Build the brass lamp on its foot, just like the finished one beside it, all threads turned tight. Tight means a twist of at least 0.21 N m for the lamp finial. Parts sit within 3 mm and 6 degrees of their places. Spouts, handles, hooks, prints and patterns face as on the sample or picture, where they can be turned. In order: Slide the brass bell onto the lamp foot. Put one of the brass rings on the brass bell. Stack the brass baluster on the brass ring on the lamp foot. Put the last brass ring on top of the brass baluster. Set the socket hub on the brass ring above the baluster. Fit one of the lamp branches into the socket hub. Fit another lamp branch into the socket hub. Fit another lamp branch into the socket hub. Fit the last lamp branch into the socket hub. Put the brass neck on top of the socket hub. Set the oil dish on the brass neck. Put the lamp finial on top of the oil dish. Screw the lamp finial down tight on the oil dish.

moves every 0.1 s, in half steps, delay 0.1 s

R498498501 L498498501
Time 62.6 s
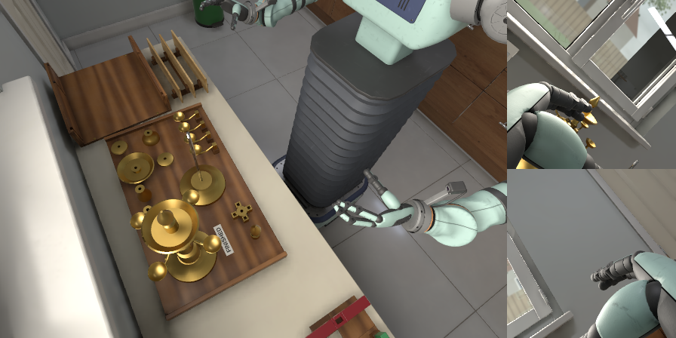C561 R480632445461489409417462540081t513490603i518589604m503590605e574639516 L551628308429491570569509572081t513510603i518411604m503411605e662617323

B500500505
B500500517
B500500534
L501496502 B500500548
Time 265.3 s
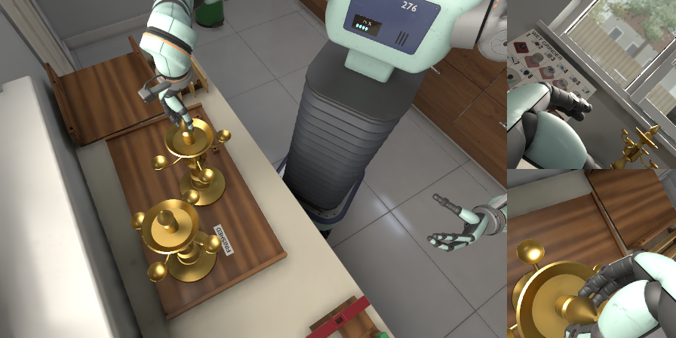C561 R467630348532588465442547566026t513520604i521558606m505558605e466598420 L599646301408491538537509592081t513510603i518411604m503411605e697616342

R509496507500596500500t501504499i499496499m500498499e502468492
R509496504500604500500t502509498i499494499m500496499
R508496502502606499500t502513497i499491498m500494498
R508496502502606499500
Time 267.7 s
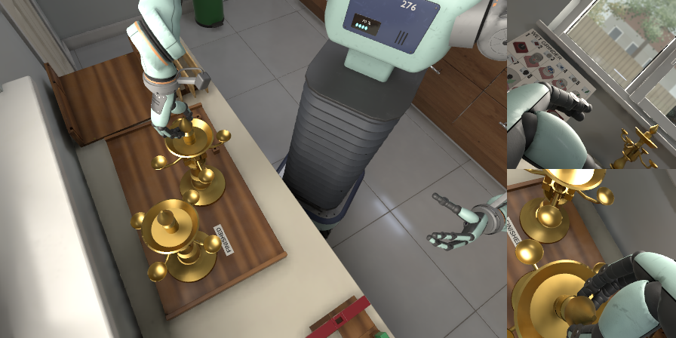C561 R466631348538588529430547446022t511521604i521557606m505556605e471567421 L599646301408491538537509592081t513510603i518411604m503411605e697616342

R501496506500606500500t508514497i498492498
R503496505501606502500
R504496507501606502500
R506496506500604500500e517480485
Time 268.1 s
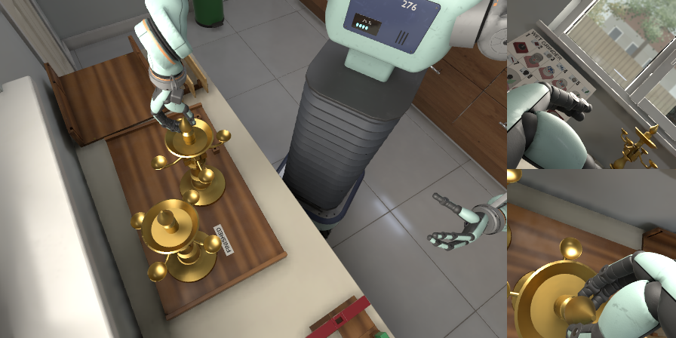C561 R466631348547588493413547514023t512521604i520557606m505556605e474560420 L599646301408491538537509592081t513510603i518411604m503411605e697616342

R505496504502602499500e517484483
R505496504502584499500
R504496502501560502500
R501496502500532500500
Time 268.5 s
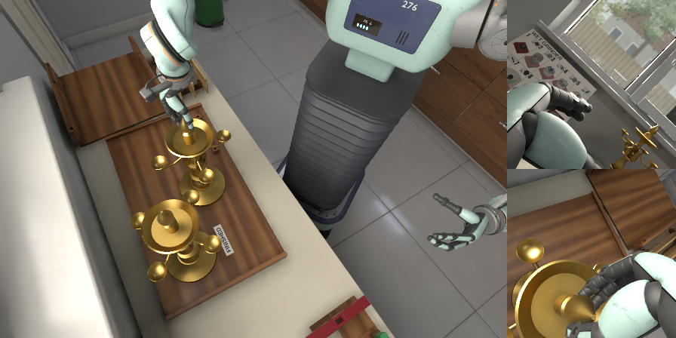C561 R467631349530588463445547569023t513522604i520558606m505556605e478555417 L599646301408491538537509592081t513510603i518411604m503411605e697616342

hold
hold
R499498503500500500500
hold
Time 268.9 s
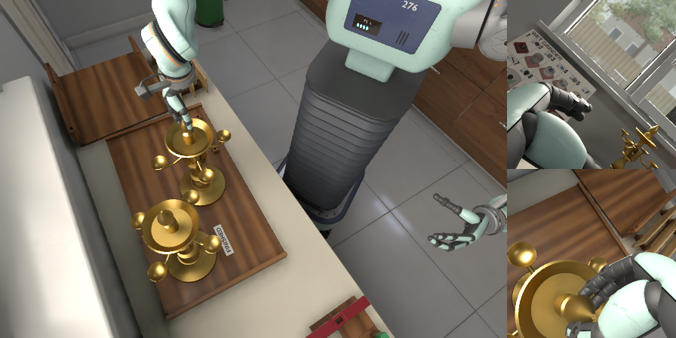C561 R467631349528588461449547572023t513522604i520558606m505556605e478555417 L599646301408491538537509592081t513510603i518411604m503411605e697616342

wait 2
Rt504511497
Rt502505499i500496499m500498499
Rt500499500i500501500m500501500
Rt500499500
Rt501498500i500502500m500502500
Rt501498500i500502500m500502500
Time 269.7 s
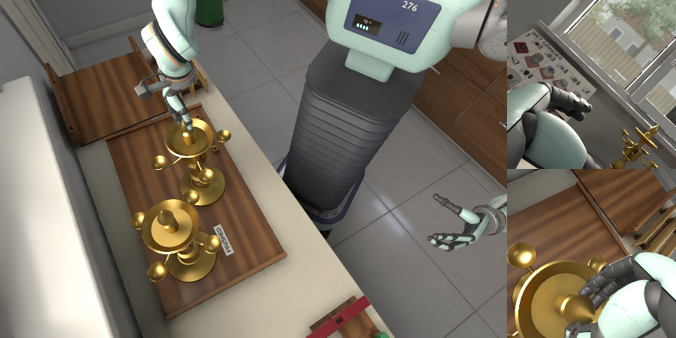C561 R467631349528588461449547572026t513520605i520559606m505557605e478555417 L599646301408491538537509592081t513510603i518411604m503411605e697616342

Rt501496500i500505500m500505500
Rt500494500i500506500m500507500
Ri500504499m500505500
hold
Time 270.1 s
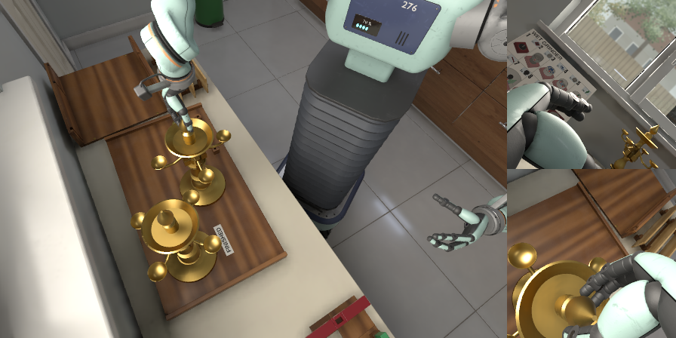C561 R467631349528588462448547571036t513515605i520565606m505564605e478555417 L599646301408491538537509592081t513510603i518411604m503411605e697616342

R499498503
hold
R499498503500498500500
R498496501500480500500
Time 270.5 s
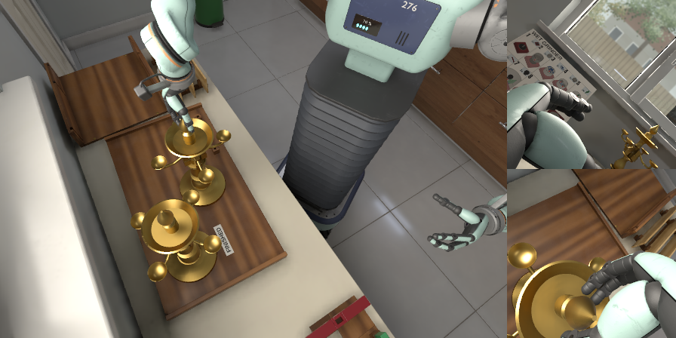C561 R467631349528588462448547571039t513513605i520566605m505565605e478555417 L599646301408491538537509592081t513510603i518411604m503411605e697616342

R497496499500458500500
R496496498500432500500
R495496496500408500500
R495498496500396500500
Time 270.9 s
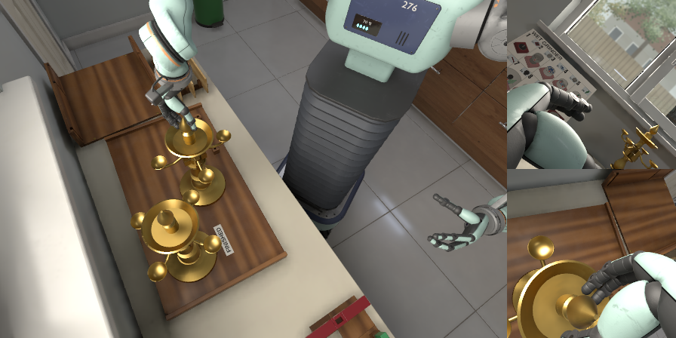C561 R467631348541588476424547545039t513513605i520566605m505565605e476557418 L599646301408491538537509592081t513510603i518411604m503411605e697616342

R497498495498394501500
R501498495498394501500
R502498496500394500500
R504498495500394500500e490526499
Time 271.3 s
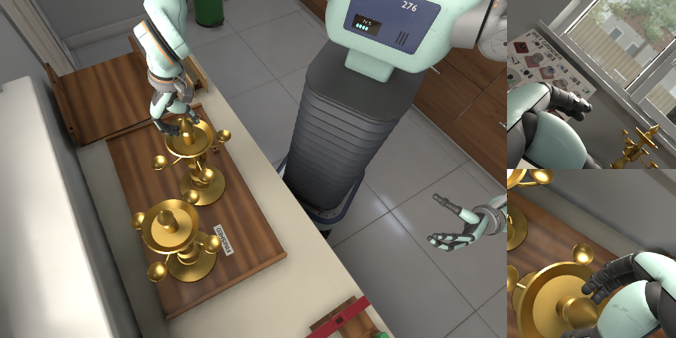C561 R467631347545588513415547476039t513513605i520566605m505565605e472564421 L599646301408491538537509592081t513510603i518411604m503411605e697616342

R506498494500394500500
R507496496500394500500
R507498500499394498500
R508498502499394498500
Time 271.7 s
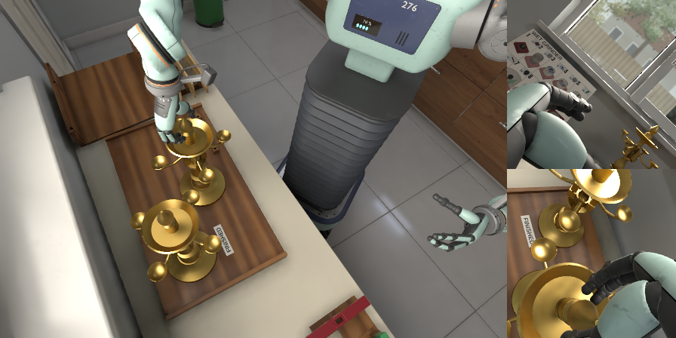C561 R467631347518588544467547418039t513513605i520566605m505565605e469572420 L599646301408491538537509592081t513510603i518411604m503411605e697616342

R508498502500394500500
R509498504500394500500
R509498507500394500500
R509498507500394500500e501520490
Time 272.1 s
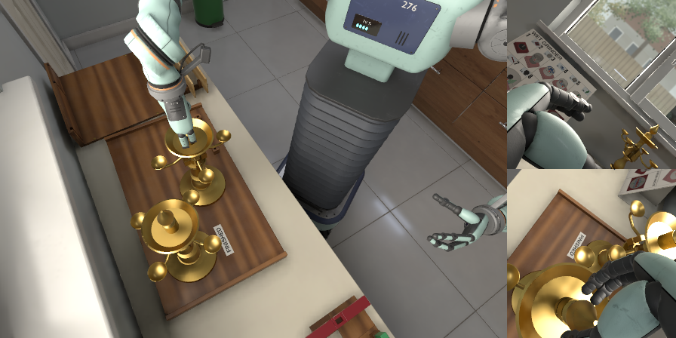C561 R468631347485588545528547416039t513513605i520566605m505565605e468577419 L599646301408491538537509592081t513510603i518411604m503411605e697616342

R507498508500394500500e502516485
R505496509500394500500
R503498510500394500500
R502498511500394500500
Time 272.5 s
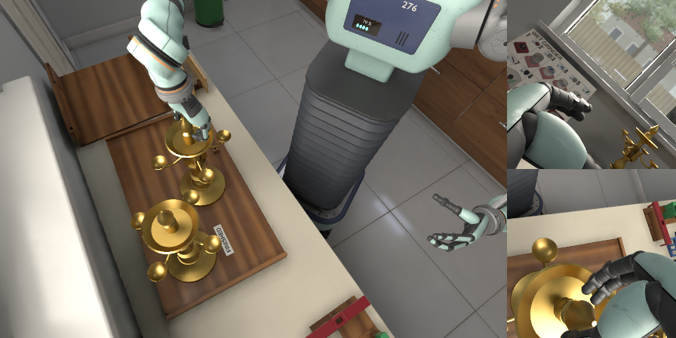C561 R468631347458588520580547462039t513513605i520566605m505565605e468581417 L599646301408491538537509592081t513510603i518411604m503411605e697616342

R500498512500394500500
R498496513500394500500
R497498511500394500500
R496498509500394500500
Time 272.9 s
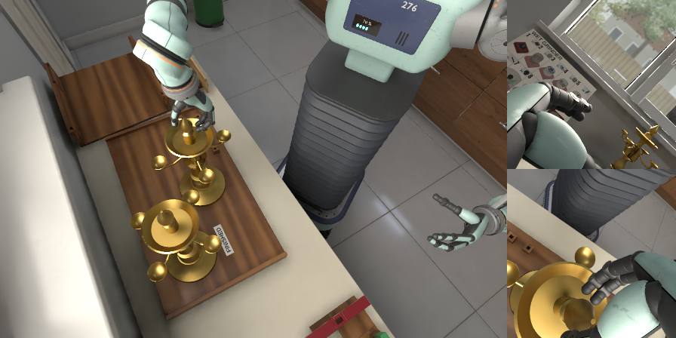C561 R468631348457589483582547532039t513513605i520566605m505565605e467585417 L599646301408491538537509592081t513510603i518411604m503411605e697616342

R493498509498394501500
R493498509498394501500
R492498507501394502500
R491498505501394502500
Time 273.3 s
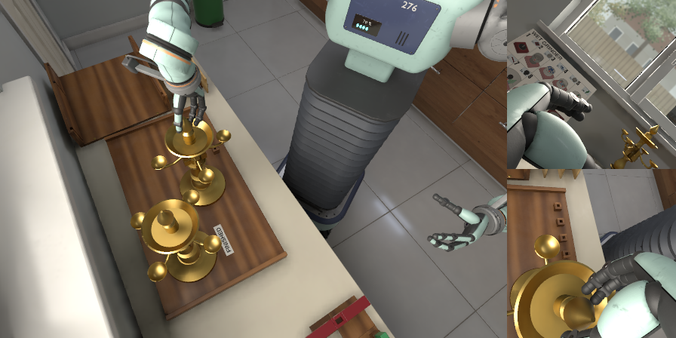C561 R467631348488588455525547585039t513513605i520566605m505565605e466590418 L599646301408491538537509592081t513510603i518411604m503411605e697616342

R492498502500394500500e497514507
R493498500498394501500e498516504
R493498500498396501500
R496496500500414500500
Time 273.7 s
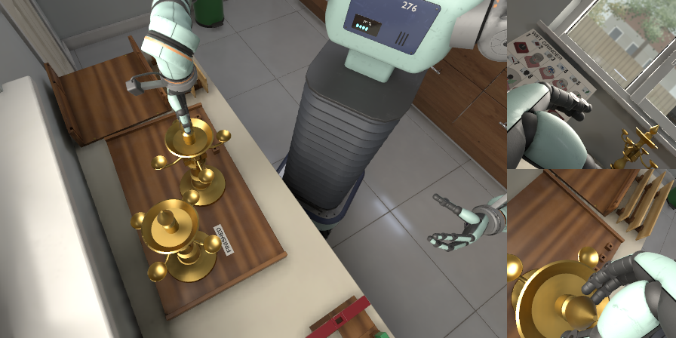C561 R467631348520588457463547580039t513513605i520566605m505565605e466593420 L599646301408491538537509592081t513510603i518411604m503411605e697616342

R496498500500436500500
R497498499498462501500
hold
hold
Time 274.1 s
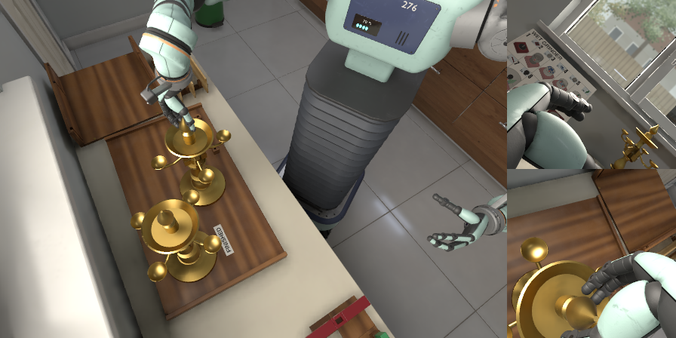C561 R467631348536588469434547558039t513513605i520566605m505565605e466599420 L599646301408491538537509592081t513510603i518411604m503411605e697616342

hold
R500496504t500505500i500496500m500496500
Rt500506500i500495500m500495500
Rm500495500
Rt499505500i500496500m500495500
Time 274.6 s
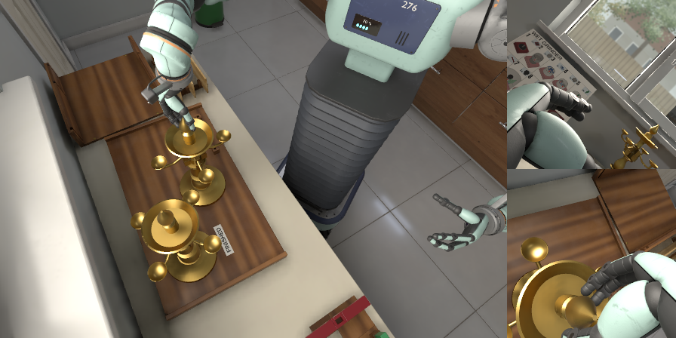C561 R467631348535588469434547559031t513518605i520562605m505561605e466599420 L599646301408491538537509592081t513510603i518411604m503411605e697616342

Rt499504500i500496500m500495500
R499496503500504500500t500504500i500496500m500495500
R500496504500522500500t500500499i500501500m500499500
R503498505500546500500t500505499i500499500m500498499
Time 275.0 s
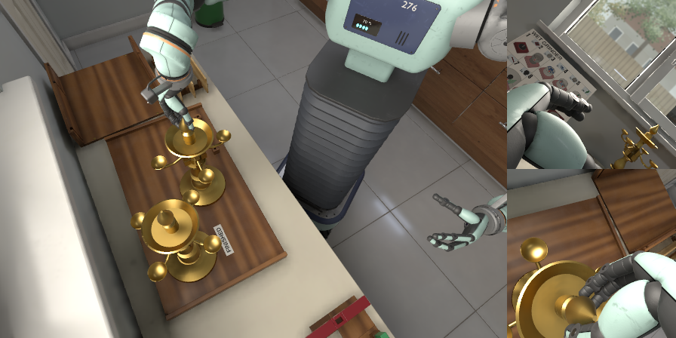C561 R466631348535588468435547560025t513520605i520559605m505558606e466599420 L599646301408491538537509592081t513510603i518411604m503411605e697616342

R506498506500574500500t501509498i499497499m500497498
R509496507500596500500
R508496505500604500500m500496499
R507496503500606500500t503508498
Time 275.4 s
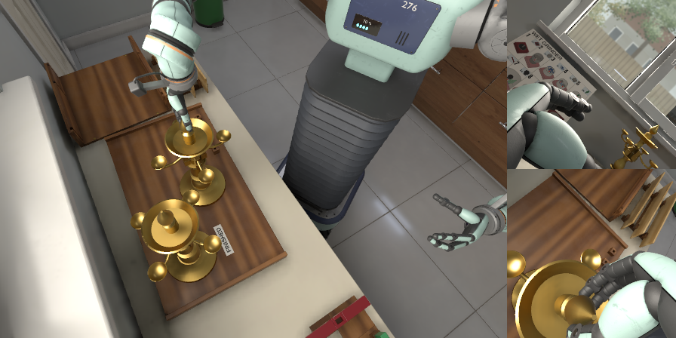C561 R467631348509588454482547586024t511522604i520559605m505557605e466590420 L599646301408491538537509592081t513510603i518411604m503411605e697616342

R507496503499606498500
R508496502499606498500
R507496500499606498500
R507496500499606498500
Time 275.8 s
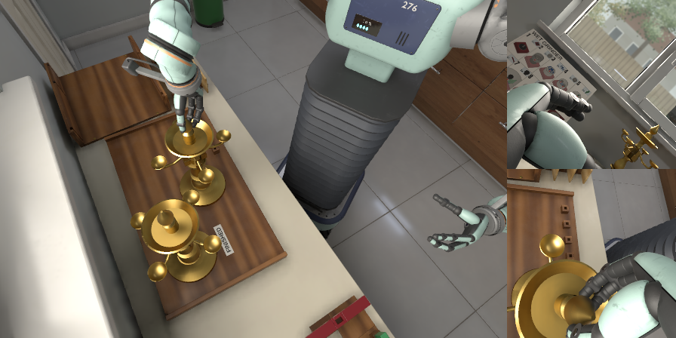C561 R468631348473588461550547572024t512521604i520559605m505556605e467585418 L599647301408491538537509592081t513510603i518411604m503411605e697616342

R506496499502606499500
R505496497500606500500
R503496498499606498500
R502496499499606498500
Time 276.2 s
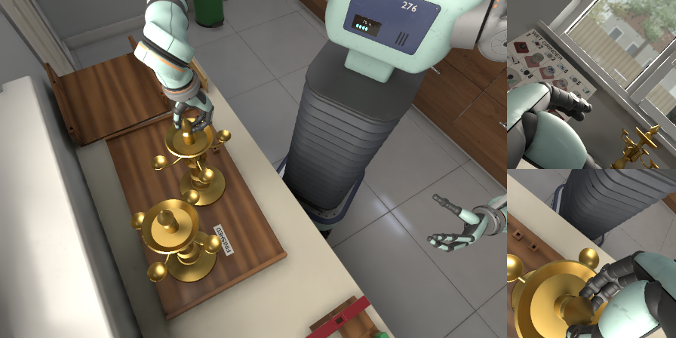C561 R468631347454588488585547522024t511520604i520558605m505556605e468582417 L599647301408491538537509592081t513510603i518411604m503411605e697616342

R501496497500606500500
R501496497498606501500t505509499i500498500m500498499
R501496497497606499500
R499496498497606499500
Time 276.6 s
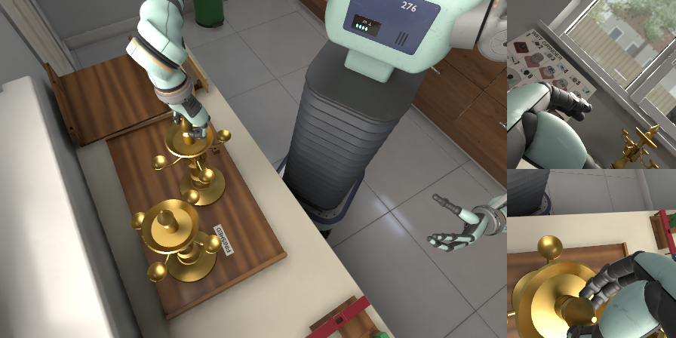C561 R467631347463588529570547446024t510520604i520558605m505556605e468578418 L599646301408491538537509592081t513510603i518411604m503411605e697616342

R496496498500606500500
R495498499500606500500t506510498m500496499
R496498500498606501500e505472509
R497496502498606501500
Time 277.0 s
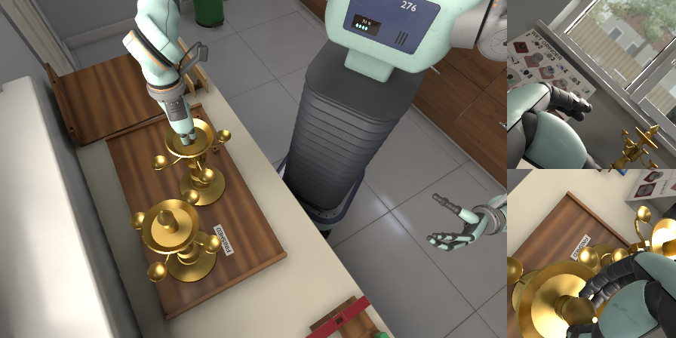C561 R467631347490588547518548414024t511521605i520558605m505557605e469575419 L599646301408491538537509592081t513510603i518411604m503411605e697616342

R496496505498606501500
R496498505499606498500
R497498507499606498500
R499498505500606500500e517464494
